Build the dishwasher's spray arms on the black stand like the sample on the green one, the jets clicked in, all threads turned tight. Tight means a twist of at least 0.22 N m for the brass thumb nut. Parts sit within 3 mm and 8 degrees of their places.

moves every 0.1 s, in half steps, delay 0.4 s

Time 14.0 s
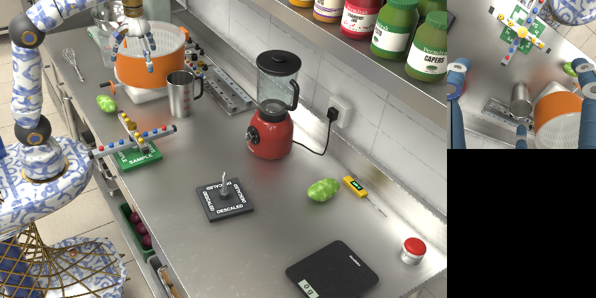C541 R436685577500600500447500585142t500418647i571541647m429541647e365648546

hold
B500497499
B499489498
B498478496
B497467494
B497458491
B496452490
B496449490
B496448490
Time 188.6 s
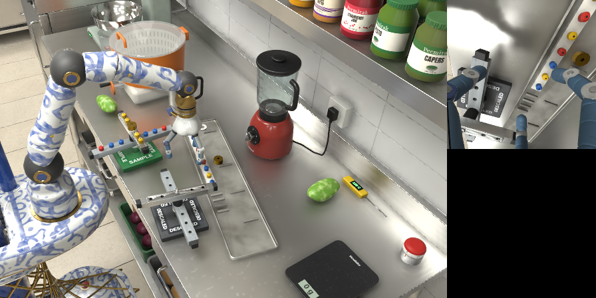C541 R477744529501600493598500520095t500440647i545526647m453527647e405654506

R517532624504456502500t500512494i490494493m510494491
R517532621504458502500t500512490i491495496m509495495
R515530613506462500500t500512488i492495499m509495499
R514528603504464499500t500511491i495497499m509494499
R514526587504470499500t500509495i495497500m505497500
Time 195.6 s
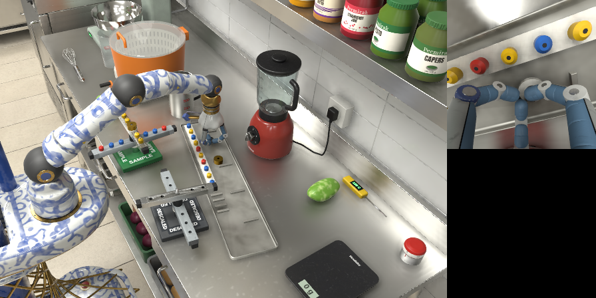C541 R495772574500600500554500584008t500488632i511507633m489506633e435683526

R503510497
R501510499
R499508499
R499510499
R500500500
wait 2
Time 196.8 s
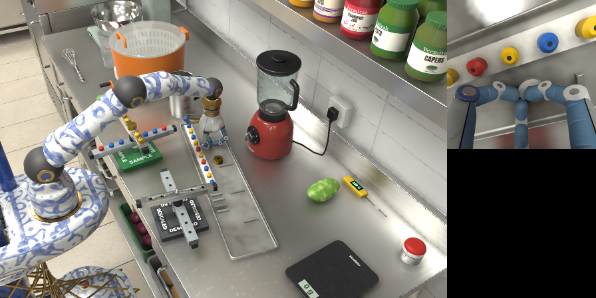C541 R496774573500600500554500584008t500488632i511507633m490506633e436684526

Rt500499500i501500500m499500500
Ri501501500m499501500
Rt500498500i502501500m498501500
Rt500497500i503502500m497502500
Rt500496500i504502500m496502500
Ri504502500
Ri503502500
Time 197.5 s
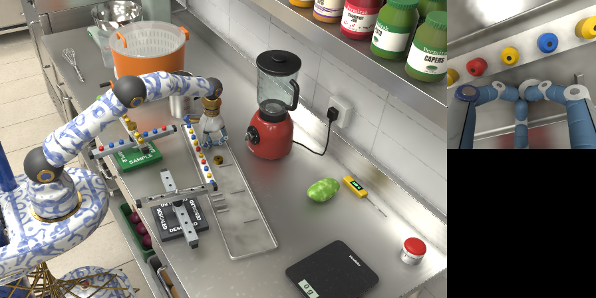C541 R495774573500600500554500584010t500487633i512507632m489506633e436684526

Rt500499500i501501500
hold
R500490500
R500480500
R500480500i499499500
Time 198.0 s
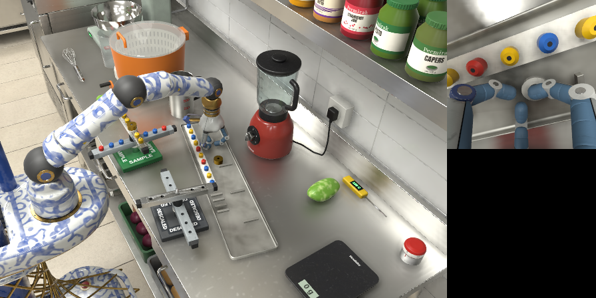C541 R495774573500600500554500584019t500483633i516509632m485508633e436684526

hold
R500498500
hold
Rt500499500i501501500m499501500
R499482501501496499500t500493500i506503500m494504500
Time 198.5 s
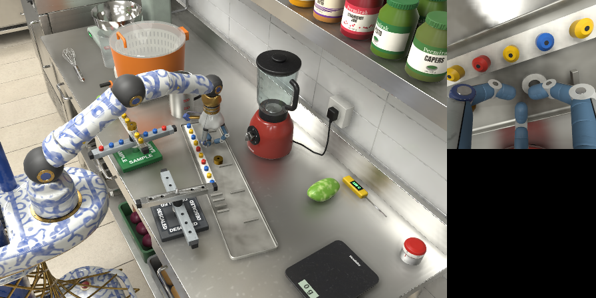C541 R495771573500600500554500584019t500483633i516509632m485508633e435683526

R497460503501492499500t500487501i510506500m490506500
R492460509500472500500t500487501i510506500m489506500
R487482522500446500500t500492500
R487512522500446500500m496502500
R492534512500468500500i502501500
R497532503500488500500
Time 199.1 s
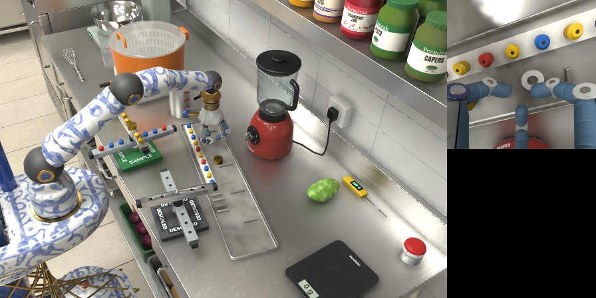C541 R495766574501600500550499587034t500474633i521512632m479512633e434682525

hold
R500502500
hold
R500500500
R499502501
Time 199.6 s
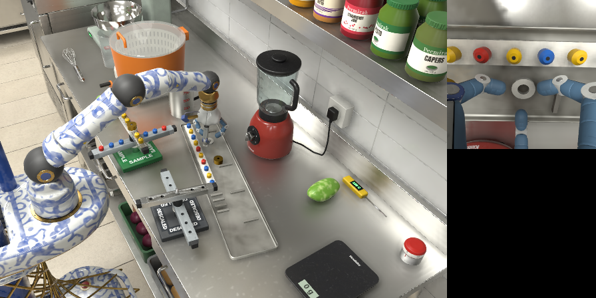C541 R493771577500600500521500598046t500469633i527515632m473515633e435683526

R498506504
R498510504
R500510503
R500510500
R500512500
R500510500
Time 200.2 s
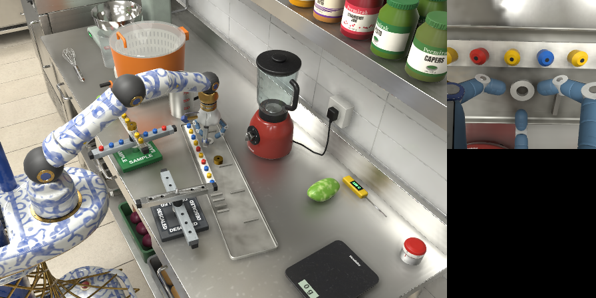C541 R493772578500600500521500598046t500469633i527516632m473515633e435684526

R500508500
hold
R499504499
R499504499
R500506500
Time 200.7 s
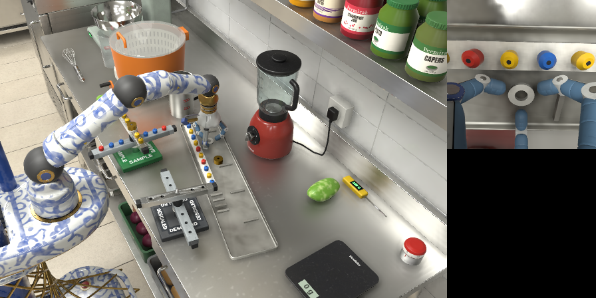C541 R493774578500600500522499598046t500469633i527516632m473515633e436685527

R500506500499500501500
R500500500500500500500
hold
Ri500500501m500501501
hold
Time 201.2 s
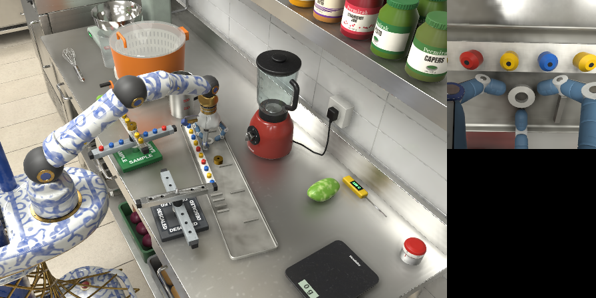C541 R493775578501600500522499598046t500469632i527515632m473515632e436685527

R500500500
hold
R500500500499500501500t500503500i496498500m504498500
Rm505497500
Rt500503500i495497500
Rt500506500i496498500m504497500
Ri496498500m504497500
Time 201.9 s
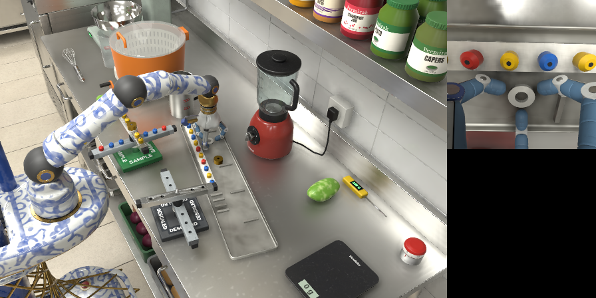C541 R493775578501600500522499598046t500469633i527515633m473516633e436685527

Rt500505500i496497500m504497500
Rt500503500i496497500m504498500
Rt500499499i499499499m501499499
Rt500501498i496498497m504498497
Rt500502498
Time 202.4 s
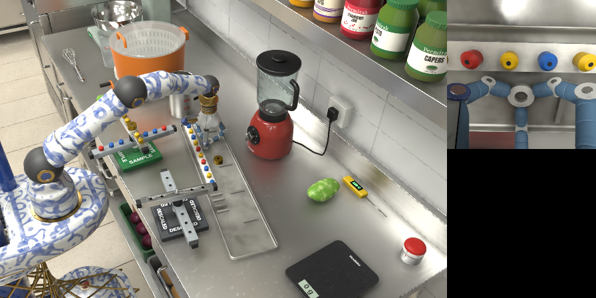C541 R493775578500600500522500598031t500476633i521512633m480512633e436685527

R500498500t500504499i495498498m505497498
R500488500t500504499
R500476500
R500458500i496497498
R498446486
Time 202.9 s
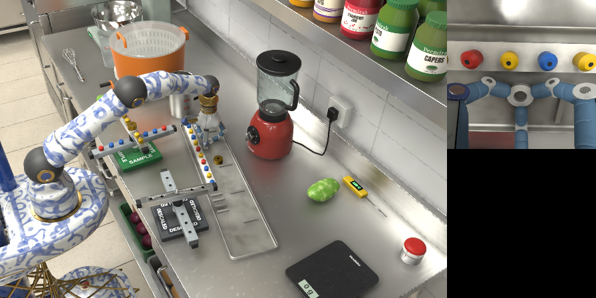C541 R493775578500600500522500598029t500476632i519511632m481511632e436685527

R490442456
R483446421
R478450394
R474454381
R473456377
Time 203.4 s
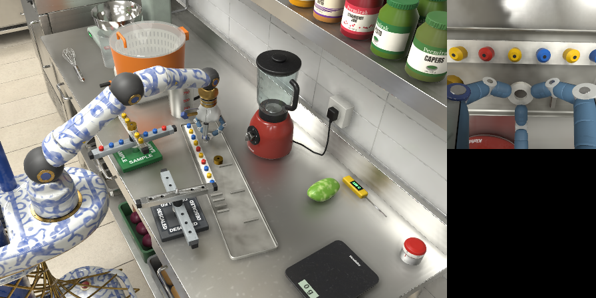C541 R492766576500600500522500598028t500477633i519511633m481510633e434682526

R472458375
R472458375
R472456375
R473456377
R473458377
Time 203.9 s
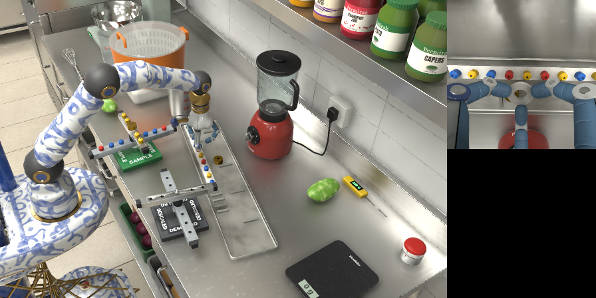C541 R486754548501600500522500598028t500477633i519511633m481510633e423665509

R473458374
R473460377
R475466385
R477480397
R481496413i496496497
